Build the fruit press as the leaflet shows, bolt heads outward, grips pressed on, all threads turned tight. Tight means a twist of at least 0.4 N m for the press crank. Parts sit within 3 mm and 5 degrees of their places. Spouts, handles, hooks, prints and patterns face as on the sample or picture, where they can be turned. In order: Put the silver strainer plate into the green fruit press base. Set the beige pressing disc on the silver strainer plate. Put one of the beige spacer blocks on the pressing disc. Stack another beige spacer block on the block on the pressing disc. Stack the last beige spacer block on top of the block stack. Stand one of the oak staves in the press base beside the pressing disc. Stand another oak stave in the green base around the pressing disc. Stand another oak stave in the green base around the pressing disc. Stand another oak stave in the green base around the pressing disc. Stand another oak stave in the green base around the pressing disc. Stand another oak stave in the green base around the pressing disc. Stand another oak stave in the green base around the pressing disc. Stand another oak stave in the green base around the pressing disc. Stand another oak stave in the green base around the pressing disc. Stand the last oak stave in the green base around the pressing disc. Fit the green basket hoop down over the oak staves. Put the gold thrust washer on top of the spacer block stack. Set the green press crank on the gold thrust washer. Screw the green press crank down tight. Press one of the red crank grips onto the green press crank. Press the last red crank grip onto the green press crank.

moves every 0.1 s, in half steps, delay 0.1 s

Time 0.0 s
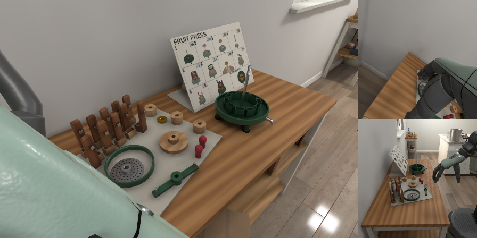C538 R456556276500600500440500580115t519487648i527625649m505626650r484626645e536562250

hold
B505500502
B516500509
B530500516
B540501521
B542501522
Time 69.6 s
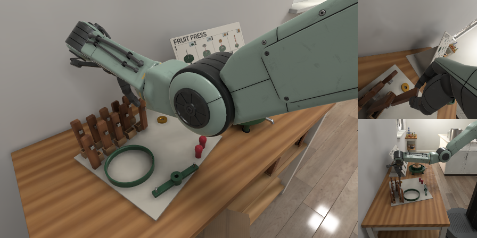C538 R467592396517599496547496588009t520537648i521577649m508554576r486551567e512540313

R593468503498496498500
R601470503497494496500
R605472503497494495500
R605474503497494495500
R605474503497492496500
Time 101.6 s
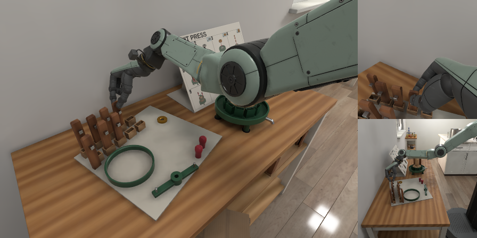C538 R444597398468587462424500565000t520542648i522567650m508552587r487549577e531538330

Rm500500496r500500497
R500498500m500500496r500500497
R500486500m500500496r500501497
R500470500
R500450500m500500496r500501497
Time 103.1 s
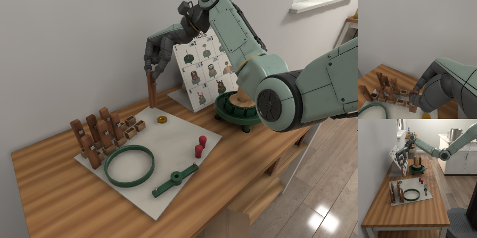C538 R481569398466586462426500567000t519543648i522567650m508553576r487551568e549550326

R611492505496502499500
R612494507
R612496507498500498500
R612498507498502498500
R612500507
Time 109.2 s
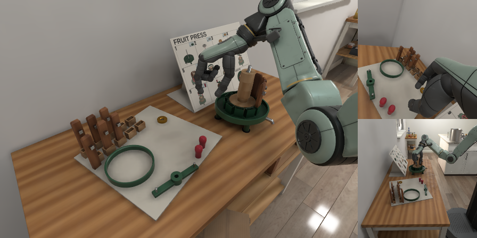C538 R519577382488598483401491514017t520531648i520582650m508552590r487548580e566560315

R396504460510466500500
R396504462510464500500
R396504462510464500500
R396506460509464502500
R396506460509464502500
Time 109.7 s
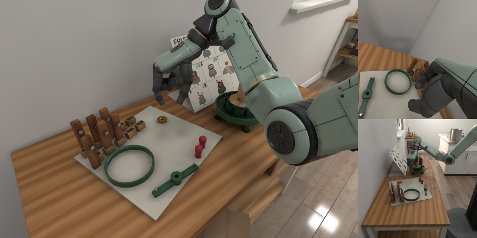C538 R490579372494599490402492479017t520531648i520582650m508552590r487548580e552558315

R398506462509464502500
R398508462509464504500
R396512462509466504500
R398514464509466504500
R398514464509464504500
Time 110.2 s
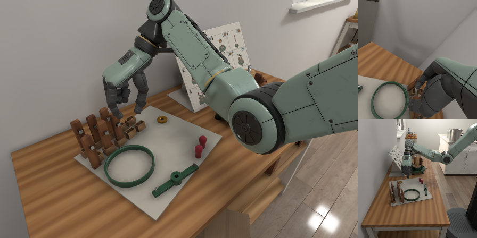C538 R461582362495600497416494447017t520531648i520582650m508552590r487548580e535552316

R401520468509464504500
R406524471507464505500
R419526476505468505500
R438524484505474505500
R466514493503486504500
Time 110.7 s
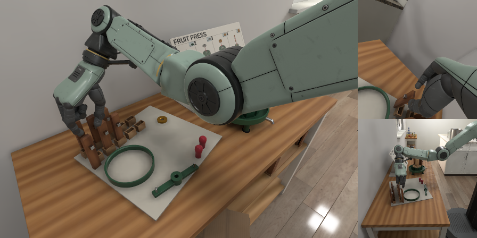C538 R436588354492600501438496422017t520531648i520582650m508552590r487548580e517538319

hold
R503500504500500502500
hold
hold
R500508500
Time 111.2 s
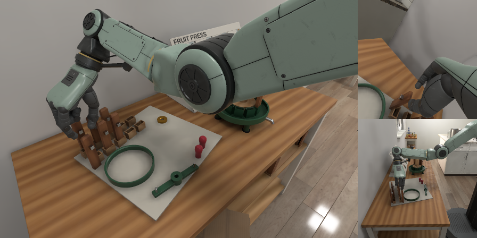C538 R433589353491600501441496419017t520531648i520582650m508552590r487548580e513534320

R502518500500500502500
R502526500
R502530500t500501500i500498500
R500524500t500505500i501495500
R500514500
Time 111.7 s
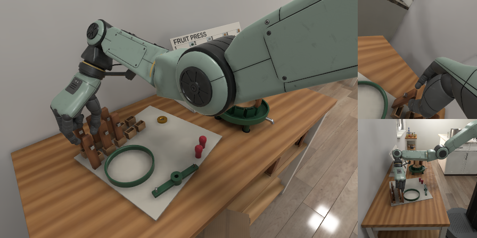C538 R433595353490600501442495419017t520531648i520581650m508552590r487548580e513535320

Ri501495500
Rt500500501i499500500
Rt500505499i500493498m500500499r500500499
Rt501512497i502487496m500500496r500500496
Rt502518494i503482494
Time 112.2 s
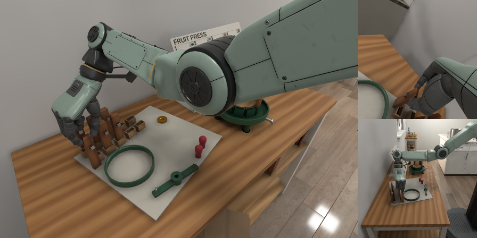C538 R433596353490600502442496419011t520535649i521577650m508552589r487548579e513535320

Rm500500496r500500496
R500500500t501518495i502482495m500500496r500500497
Rm500500496r500500497
R500498500m500500496r500500497
R500486500m500500496r500501497
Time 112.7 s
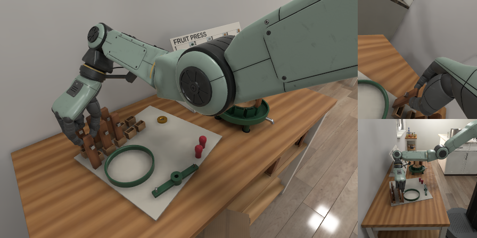C538 R433596353490600502441495419009t519536648i521576650m508552582r487548573e513535320

R500470500
R500450500t502518495m500500496r500501497
R502436502500502500500
R513438505500516500500
R528446508500530498500m500502498r500501498
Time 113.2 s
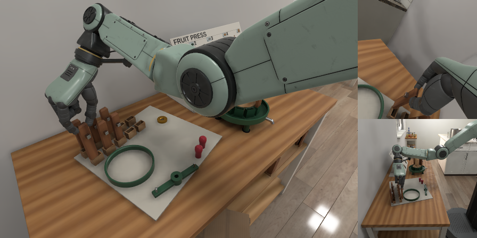C538 R434584354490599502440496420009t519536648i521576650m508553577r487550569e514535320

R540452514498540498500
R546458525498550498500
R556466531498558498500r500501499
R565470539498566500500
R573474546498572500500
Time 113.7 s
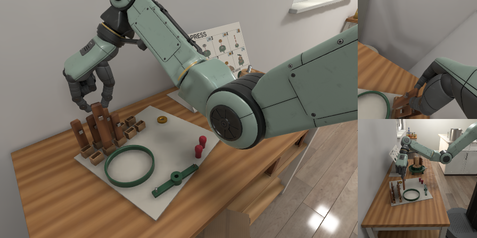C538 R446572360492600505410495456010t519536648i521576650m508554575r487551567e525548315

R578480551498572500500
R581484555500572500500
R583488556500572498500
R584490558500574498500
R586492562502574498500
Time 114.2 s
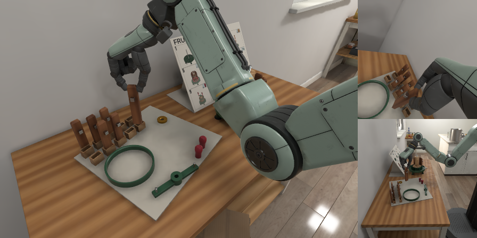C538 R469567375496600507403494524010t519536648i521576650m508554575r487551567e540558309

R589496563502572498500
R587498564502572498500
R589500565502574498500
R589500565502574498500
R589502565502572498500
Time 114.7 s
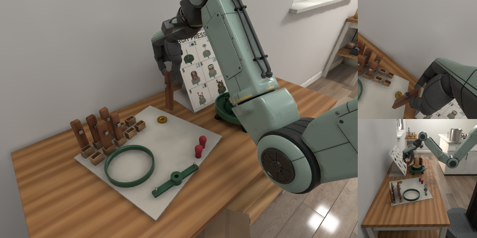C538 R493566392502600508441495581010t519536648i521576650m508554575r487551567e547562306

R587504566500572498500
R587504566499574496500
R590504567501574496500
R587506566501572496500
R587506566499574496500
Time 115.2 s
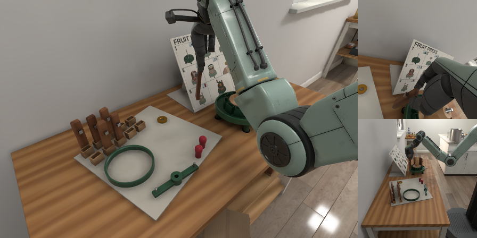C538 R518567409506600504507495600010t519536648i521576650m508554575r487551567e547560311

R585508564499574496500
R584508562501572496500
R579510557499570496500
R572510552500568498500
R563510546500564498500
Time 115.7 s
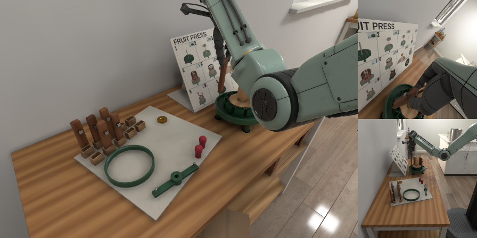C538 R541569425508600498569496572010t519536648i521576650m508554575r487551567e546549326

R551510536500556498500
R541510530500548498500
R538510527500544498500
R531510522500540498500
R528512519500536500500
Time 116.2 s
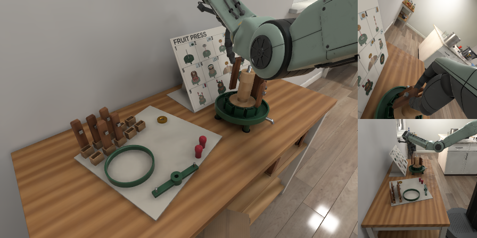C538 R554572434506600494595496531010t519536648i521576650m508554575r487551567e547533342

R519508512500526500500
hold
hold
R500500498
hold
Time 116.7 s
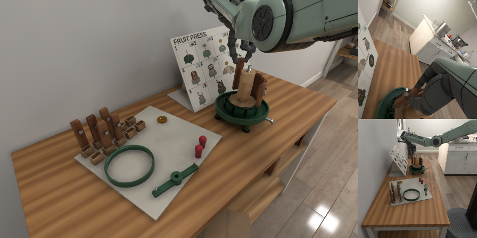C538 R557573436506600493599496516010t519536648i521576650m508554575r487551567e547523349

R502504500
R502508498500500498500
R501512496
R500514498
R500516500
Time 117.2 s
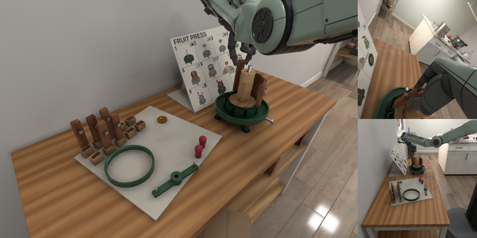C538 R558576436506600493599495516010t519536648i521576650m508554575r487551567e547523348

R500518500
R500522500
R500526498
R500526500
R500526500
